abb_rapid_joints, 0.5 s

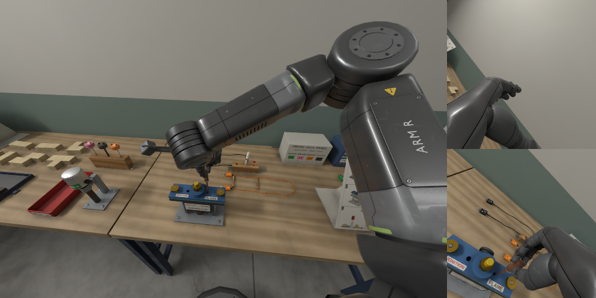R joints 125 16 -113 118 80 -84 118, 413 -50 1069, 1 -5 -100, 94 -35 3, 4, tips 14 36 124, 24 53 125, 6 56 125, -10 43 55, -22 42 51. L joints 25 120 34 141 -113 50 -20, 332 185 1447, 71 -70 -8, -70 -68 -19, 96, tips 15 12 123, 21 -106 124, 4 -106 125, -13 -107 122, -28 -104 102. Torso joints 326. Base. Head -15 38. Camera 83 -21 1429, 75 -21 -63, -26 -97 1
T_ROB_R: MoveAbsJ [125.0,16.4,-113.2,117.7,79.7,-84.3,118.3], vmax, fine, tool0;
T_ROB_R: g_MoveTo 3.6;
T_ROB_R: Set_thumb [14.4,36.0,123.7];
T_ROB_R: Set_index [24.0,52.9,125.0];
T_ROB_R: Set_middle [5.8,56.2,125.4];
T_ROB_R: Set_ring [-9.9,43.3,55.4];
T_ROB_R: Set_little [-21.9,42.0,50.5];
T_ROB_L: MoveAbsJ [24.9,119.7,33.7,140.9,-113.5,50.1,-19.6], vmax, fine, tool0;
T_ROB_L: g_MoveTo 96.0;
T_ROB_L: Set_thumb [15.1,12.0,123.1];
T_ROB_L: Set_index [21.1,-105.6,124.2];
T_ROB_L: Set_middle [4.0,-106.2,125.3];
T_ROB_L: Set_ring [-12.5,-106.9,121.5];
T_ROB_L: Set_little [-28.1,-104.4,102.2];
Set_torso [325.6];
Set_base [0.0,0.0,0.0];
Set_head [-15.0,37.9];

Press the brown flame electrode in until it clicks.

T_ROB_R: MoveAbsJ [123.5,16.0,-114.1,118.1,78.0,-83.9,119.8], vmax, fine, tool0;
T_ROB_R: g_MoveTo 0.0;
T_ROB_R: Set_thumb [15.3,53.4,117.3];
T_ROB_R: Set_index [22.0,46.3,122.8];
T_ROB_R: Set_middle [5.5,45.9,120.2];
T_ROB_R: Set_ring [-10.2,42.7,55.6];
T_ROB_R: Set_little [-21.5,42.0,50.4];
T_ROB_L: MoveAbsJ [24.9,119.8,33.7,141.0,-113.5,50.1,-19.6], vmax, fine, tool0;
